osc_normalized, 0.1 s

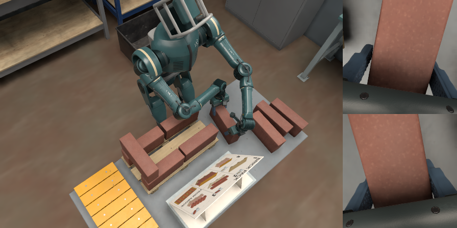R 364 109 85, 32 -7 -95, -23 -97 0, 67. L 513 73 86, -31 6 -95, 22 97 -1, 78. Base. Camera 814 -721 1536, -37 34 -86, 63 77 4

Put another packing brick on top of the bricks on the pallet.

[0.000, 0.000, 0.000, 0.000, 0.000, 0.000, -0.04, 0.003, 0.004, 0.000, 0.000, 0.000, 0.000, 0.31, 0.000, 0.000, 0.000]
